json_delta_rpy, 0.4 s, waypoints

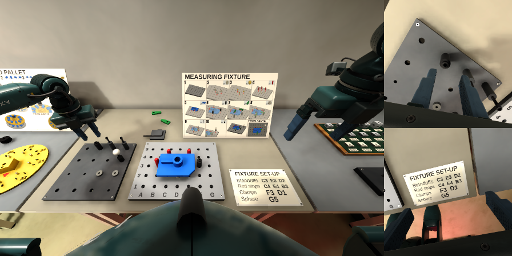R 332 -306 243, 0 0 -100, 0 -100 0, 110. L 460 404 102, 0 -1 -100, 40 -92 1, 36. Base. Head 0 44. Camera 111 0 480, 72 0 -69, 0 -100 0

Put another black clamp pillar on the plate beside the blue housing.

{"right": {"position": {"x": 0.3, "y": 0.0, "z": 0.0}}, "left": {"position": {"x": 1.9, "y": 7.2, "z": -56.1}, "rotation": {"roll": 0.3, "pitch": 0.2, "yaw": -0.9}}}
